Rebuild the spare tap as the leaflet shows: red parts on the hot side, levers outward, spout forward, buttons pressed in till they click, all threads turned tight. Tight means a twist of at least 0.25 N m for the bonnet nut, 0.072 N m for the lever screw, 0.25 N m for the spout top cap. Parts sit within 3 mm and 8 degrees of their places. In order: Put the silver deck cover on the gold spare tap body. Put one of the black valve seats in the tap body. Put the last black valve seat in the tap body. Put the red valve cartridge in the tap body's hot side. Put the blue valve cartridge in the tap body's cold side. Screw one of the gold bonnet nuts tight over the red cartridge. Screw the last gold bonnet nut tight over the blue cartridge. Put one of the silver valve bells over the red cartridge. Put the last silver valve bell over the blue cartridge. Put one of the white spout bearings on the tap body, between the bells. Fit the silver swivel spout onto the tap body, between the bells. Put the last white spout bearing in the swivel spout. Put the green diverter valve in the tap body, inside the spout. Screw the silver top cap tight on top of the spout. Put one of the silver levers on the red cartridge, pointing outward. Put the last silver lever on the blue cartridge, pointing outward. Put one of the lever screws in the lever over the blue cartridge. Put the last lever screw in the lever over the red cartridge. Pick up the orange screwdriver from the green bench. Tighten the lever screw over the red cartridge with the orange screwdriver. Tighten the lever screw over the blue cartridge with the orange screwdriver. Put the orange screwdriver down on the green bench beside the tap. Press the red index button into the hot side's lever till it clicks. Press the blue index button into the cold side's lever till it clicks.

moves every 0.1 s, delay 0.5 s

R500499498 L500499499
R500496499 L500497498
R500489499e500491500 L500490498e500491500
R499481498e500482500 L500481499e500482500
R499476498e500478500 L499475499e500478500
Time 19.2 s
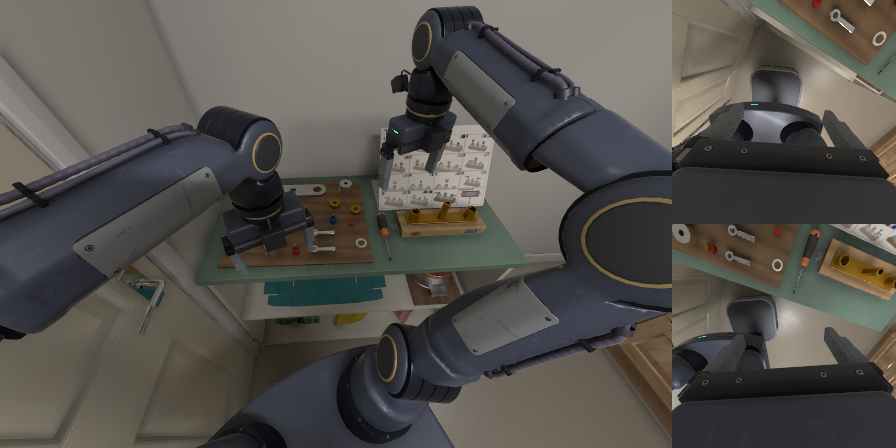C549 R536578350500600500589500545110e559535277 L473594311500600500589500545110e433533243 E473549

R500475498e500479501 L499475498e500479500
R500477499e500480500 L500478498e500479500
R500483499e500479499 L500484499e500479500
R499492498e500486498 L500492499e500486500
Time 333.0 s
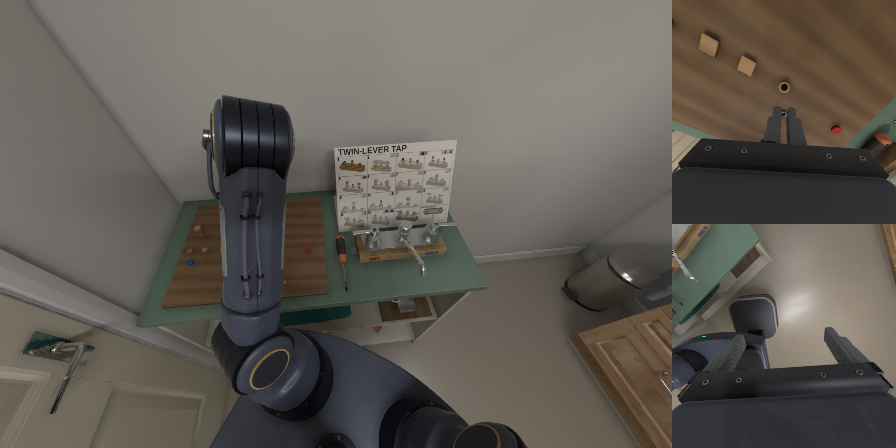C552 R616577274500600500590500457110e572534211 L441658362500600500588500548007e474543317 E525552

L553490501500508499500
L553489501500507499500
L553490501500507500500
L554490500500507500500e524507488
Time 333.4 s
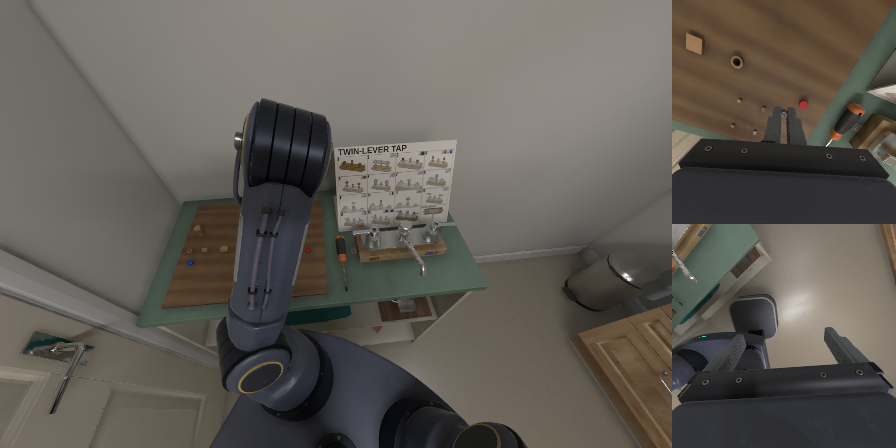C552 R616577274500600500590500457110e572534211 L462654362500600500592500538007e486541309 E525552

L553490500500506499500e523508490
L554490501500506499500e522509492
L551492501500506499500e520511495
L546496500500505499500
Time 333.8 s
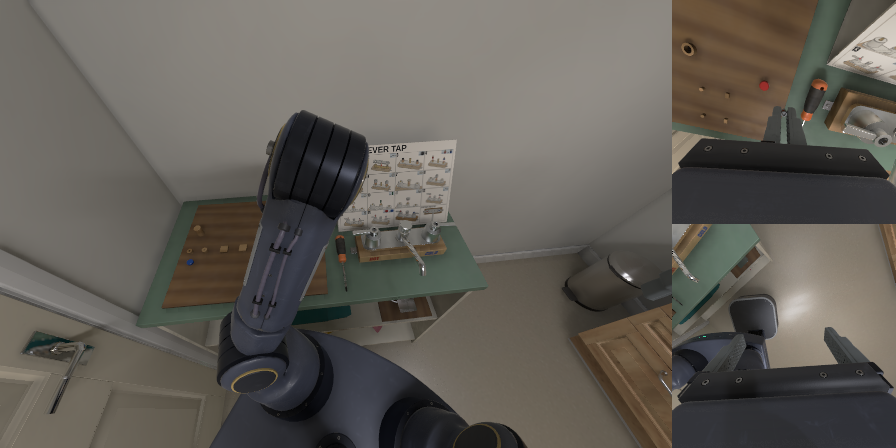C552 R616577274500600500590500457110e572534211 L488649363500600501597500526007e495542302 E525552

L539500500500503500500
L525505500500502500500
L511509500
L502507500
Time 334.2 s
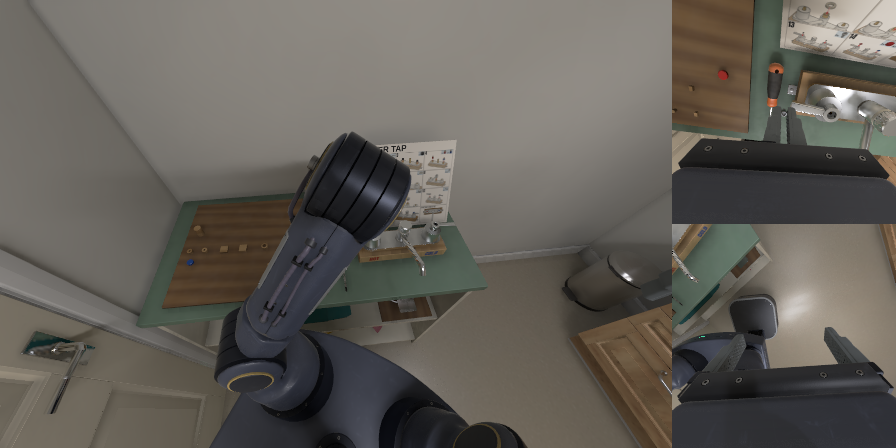C552 R616577274500600500590500457110e572534211 L512645363500600500599500516007e505545297 E525552

L499504500
hold
hold
hold
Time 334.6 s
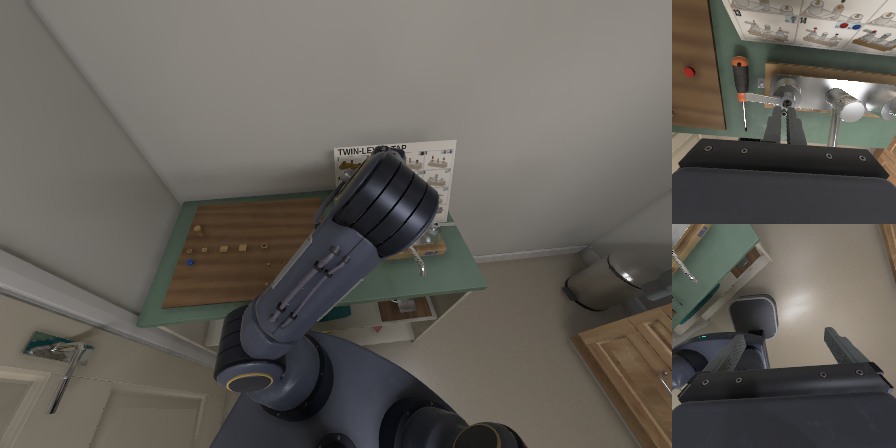C552 R616577274500600500590500457110e572534211 L529645363499600500599501511007e512550296 E525552

hold
hold
L497499500
hold
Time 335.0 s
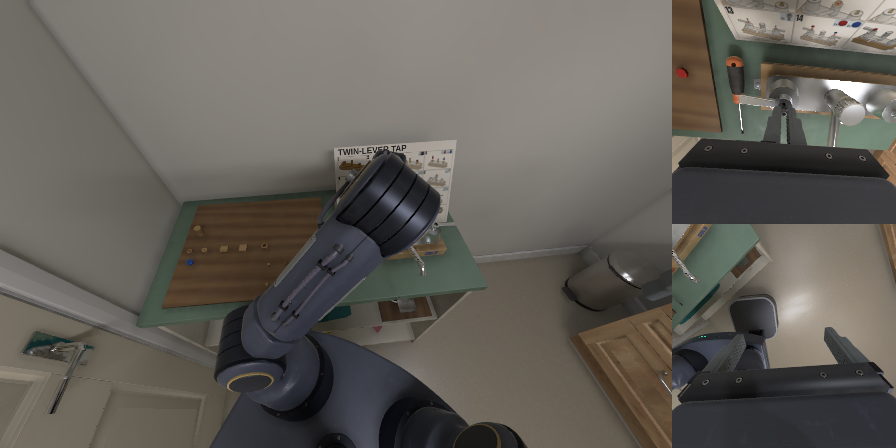C552 R616577274500600500590500457110e572534211 L530648363500600500599500511007e513551297 E525552

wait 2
L499500500
L500501500
L500503500
L499504500
L498505500
L499505500
